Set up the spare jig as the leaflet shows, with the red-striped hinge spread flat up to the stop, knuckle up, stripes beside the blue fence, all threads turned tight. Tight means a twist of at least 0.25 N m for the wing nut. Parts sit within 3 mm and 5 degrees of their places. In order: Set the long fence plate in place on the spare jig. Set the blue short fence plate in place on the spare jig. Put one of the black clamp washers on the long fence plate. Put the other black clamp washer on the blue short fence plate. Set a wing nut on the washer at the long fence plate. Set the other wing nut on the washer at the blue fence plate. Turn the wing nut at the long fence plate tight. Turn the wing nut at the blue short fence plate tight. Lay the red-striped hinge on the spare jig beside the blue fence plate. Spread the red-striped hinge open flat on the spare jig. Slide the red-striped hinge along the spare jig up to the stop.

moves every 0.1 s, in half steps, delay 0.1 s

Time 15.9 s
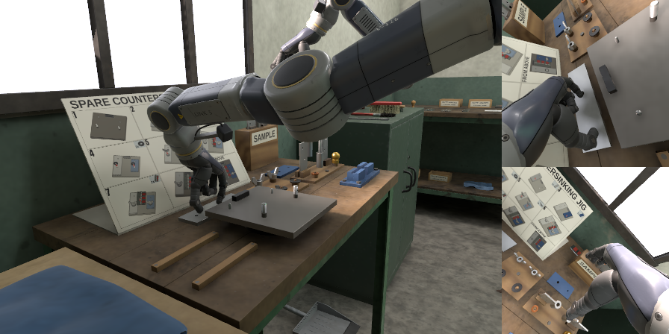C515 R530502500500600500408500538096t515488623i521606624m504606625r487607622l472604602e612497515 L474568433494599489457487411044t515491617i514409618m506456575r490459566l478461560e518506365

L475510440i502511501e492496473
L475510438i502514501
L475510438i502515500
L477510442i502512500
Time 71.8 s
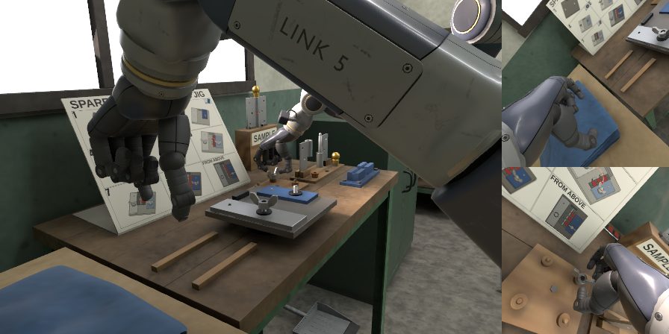C515 R514566485500600499419500558022t517521607i517573608m506544574r490540566l478539559e611539467 L476530335500600500564500423041t515491617i515415618m506456574r490460566l479461559e544523282

hold
hold
Rt500503500i500497500
Rt501505500i501495500
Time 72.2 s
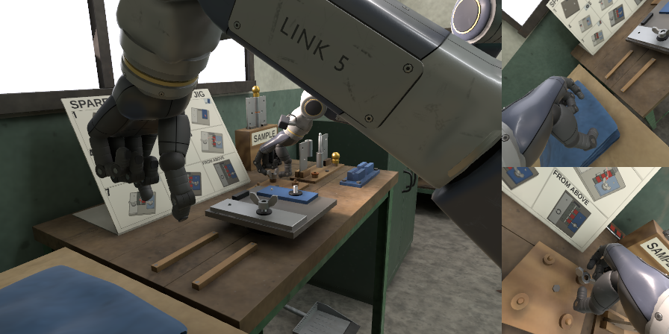C515 R514568485500600500419500558022t517521607i517572608m506544574r490540566l478539559e611539467 L476530335500600500564500423041t515491617i515415618m506456574r490460566l479461559e544523282

Ri501495500
Rt500503500i500495500
Ri500495500
Rt500502500i501495500
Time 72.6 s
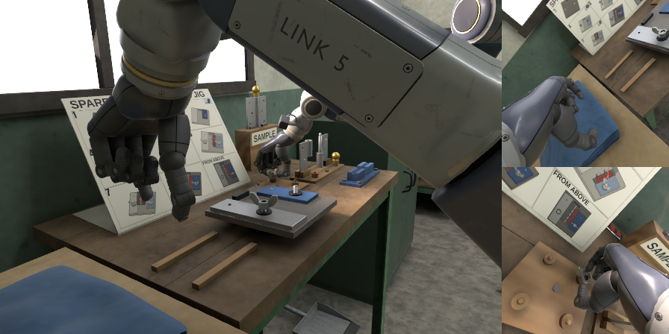C515 R514568485500600500419500558013t517526607i517566608m506544574r490540566l478539559e611539466 L476530335500600500564500423041t515491617i515415618m506456574r490460566l479461559e544523282

Rt501502500i501495500
Rt501503500i501495500
Rt500504500i500497500
Rt500500499i500498499
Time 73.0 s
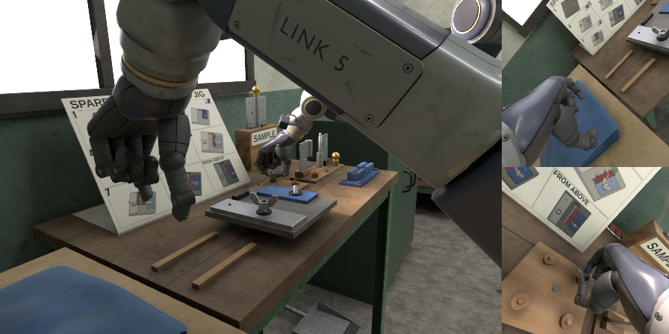C515 R514568485500600500419500558009t518529607i518561608m506544574r490540566l478539559e611539467 L476530335500600500564500423041t515491617i515415618m506456574r490460566l479461559e544523282

Rt500503498i501496497m500500498r500500498l501500499
Rt500506497i501493496m500500497r500500497l501501497
Rt500507497i501493496m500500497r500500497
R504488500t500504498i501494497m500500497r500500497l501500497
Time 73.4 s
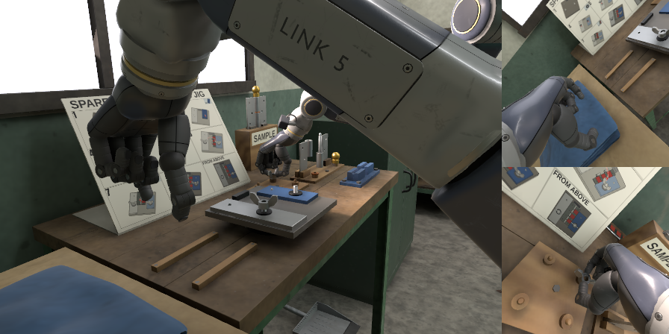C515 R514568485500600500419500558007t518530606i518561608m506544572r490540564l479540557e611539467 L476530335500600500564500423041t515491617i515415618m506456574r490460566l479461559e544523282

R502472498t500501499i501496498m500500497r500500497l500500498
R504466476500496500500m500500497r500500497l500500498
R511470445500492500500m500500497r500500497l500500498e498502500
R515476419500488500500m500500497r500501498l500501498e501508488
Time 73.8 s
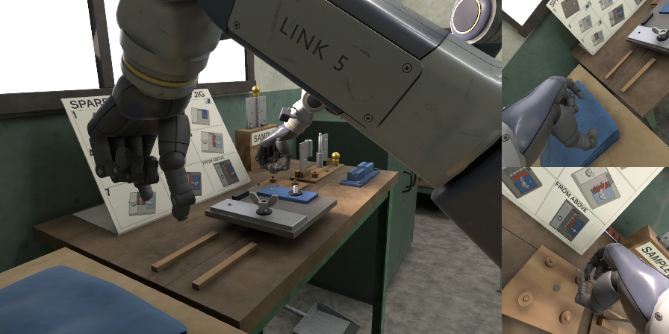C515 R514563481500600500417500556008t518530607i518561608m506544568r490540561l479540554e610538467 L476530335500600500564500423041t515491617i515415618m506456574r490460566l479461559e544523282

R516480407500486500500e499512482
R516484399500484500500m500501498r500501499l500501499e498512480
R516484399500482500500r500501499
R517484397498482498500t500502498i501495498
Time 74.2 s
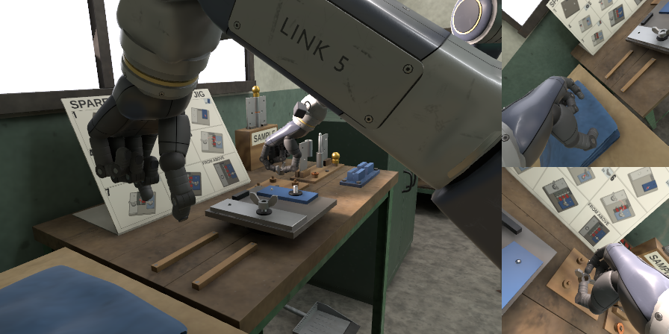C515 R517558461499600500412499547008t518530607i518561608m506544565r490541559l478541553e611541464 L476530335500600500564500423041t515491617i515415618m506456574r490460566l479461559e544524282

R516484399498484498500t500503498m500500499r500501498l500501499
R516484401500484500500
R516484403500484500500m500500499e475500492
R515488421500488500500t499502498r499501499e474496498
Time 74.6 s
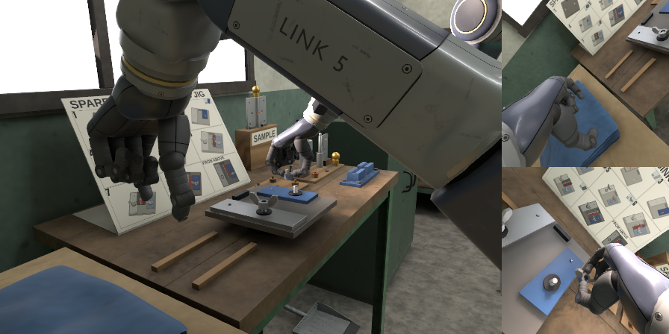C515 R520555439500600500407500536008t518530607i518562608m506545564r490542557l478542552e607543459 L476530335500600500564500423041t515491617i515415618m506456574r490460566l479461559e544524282

R511490445500492500500l500500499
R506496470498494500500m500500499
R503498490t499500499i500496498l501500500
Rm500500501r500500501
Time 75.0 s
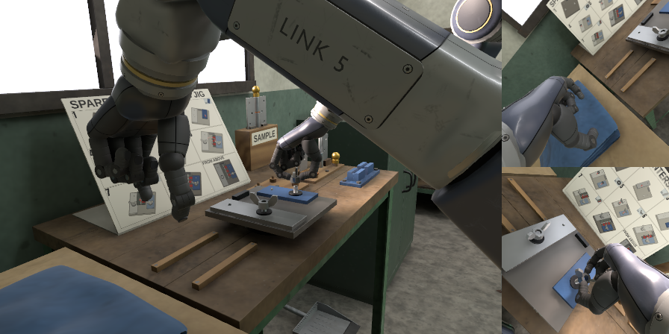C515 R522554428500600500405500530008t518530606i518562608m506545563r489543556l478542551e603542459 L475530335500600500564500423041t515491617i515415618m506456574r490460566l479461559e544523282

Rl501499501
Rt500501499m500500502
hold
hold
R502504502
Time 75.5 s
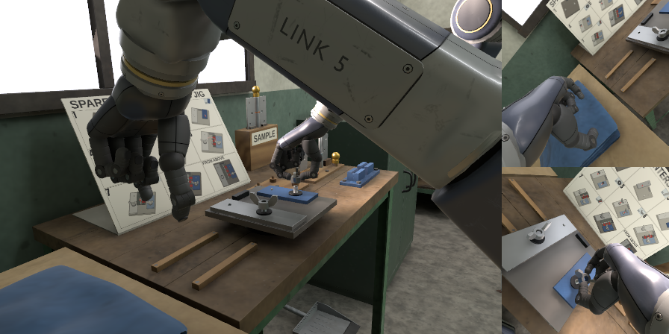C515 R522554428500600500405500530008t517529606i518561608m506545565r490543557l478541552e603542459 L476530335500600500564500423041t515491617i515415618m506456574r490460566l479461559e544523282

R502510500
R502512500
R502510500
R504510502
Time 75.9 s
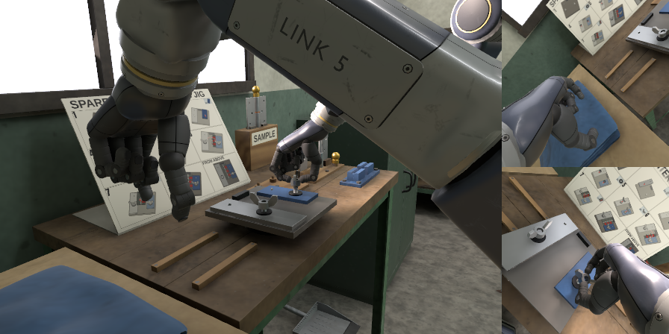C515 R522555428500600500405500530008t517529606i518561608m506545565r490543557l478541552e604543458 L476530335500600500564500423041t515491617i515415618m506456574r490460566l479461559e544523282

R504510500
R502508500
hold
hold
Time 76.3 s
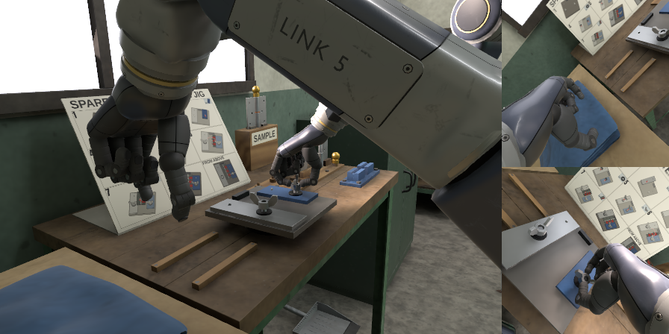C515 R522558428500600500405500530008t517530606i518561608m506545565r490543557l478541552e606544456 L476530335500600500564500423041t515491617i515415618m506456574r490460566l479461559e544523282

Rl500500501 Lt501500500i500499500
Rr500500501 Lt515493502i500490501m500500506r500500501
Lt542474498i503472498m498490532r500502514l500502505
Lt554452485i506459491m497447551r497476546l497493529
Lt541436468i508461485m498403528r492425547l487459544
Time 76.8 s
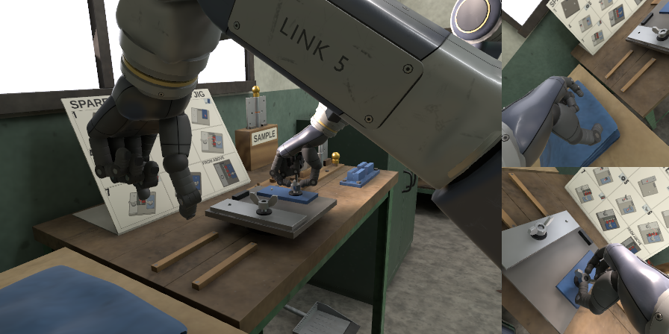C515 R522558428500600500405500530008t517530606i518561608m506545565r490542558l478541553e606544457 L476530335500600500564500423039t534484619i516402619m506457586r490461570l479462561e544523282

Lt507433461i509471482m500404493r493396511l480422522
Lt484450469l484429498
Lt488477484i503495495m501489492r500475487l494467489
Lt493497499i497510510m500505504r501499499l499492493
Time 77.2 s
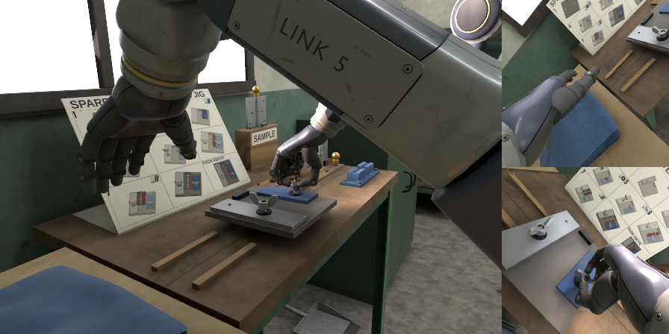C515 R522558428500600500405500530008t517530606i518561608m506545565r490542558l478541553e606544457 L476530335500600500564500423035t569405578i526359600m504351607r482363605l460391597e544523282

Lt495514511i491539526m499542519r501524514l500505503
Lt485528515i491571527m500587502r504572510l507538511
Lt474539509i496578513m502592466r506592474l516571492
Lt468541496i499551501m503557450r506566452l516565465
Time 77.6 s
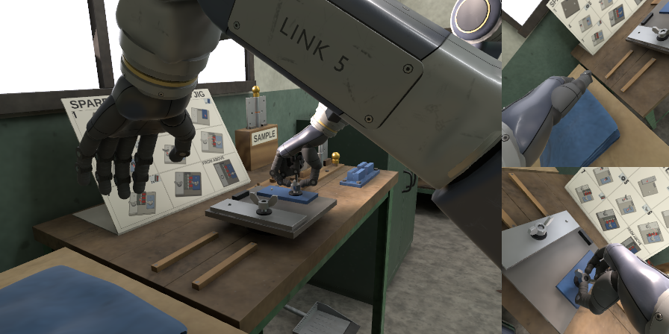C515 R522558428500600500405500530008t517530606i518561608m506545565r490542558l478541553e606544457 L476530335500600500564500423000t556413586i518397625m503400625r484393619l461397599e544523282

Lt475530492i500523497r503524455l518530458
Lt487516495r501503480l506505478
Lt494503496m500500497l500500492
Ri501497499 L504500504t497502498i500503499
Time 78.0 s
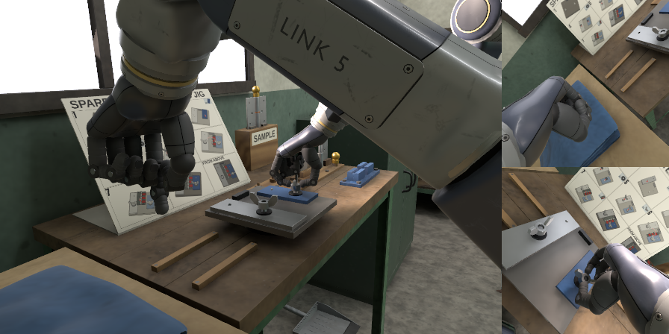C515 R522558428500600500405500530008t517530606i518561608m506545565r490542558l478541553e606544457 L476530335500600500564500423000t524454582i517449625m506457576r490459568l478461563e544523282

Ri500499500 L510502519502506500500t498502499i500503499m500500499
R502498502t500499500i500501500 L521506540504516502500
R502490502t500497500i500502500 L533514565504526504500
R504480504t500496501i500503499 L543520588506532504500i500501500
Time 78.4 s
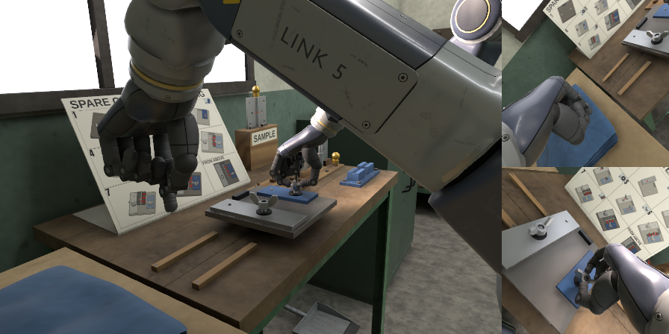C515 R522558428500600500405500530009t517529606i518562608m506545565r490542558l478541553e606544457 L477531339500600502560502420000t521456580i517452624m506457575r490460567l478461560e544525283

R509466517t499494500i499508499m500500501r500499501l500500501 L550520600508536505500e494520528
R515452535t499494501i498509500m500499505r500500502l500500502 L552522605508538503500e490516529
R524448568500498500500t499496500i499507500m500499507r500500502l500500503 L551522607510540503500e485516535
R534452597r500500502l501498504 L551522609510540503500e481516537
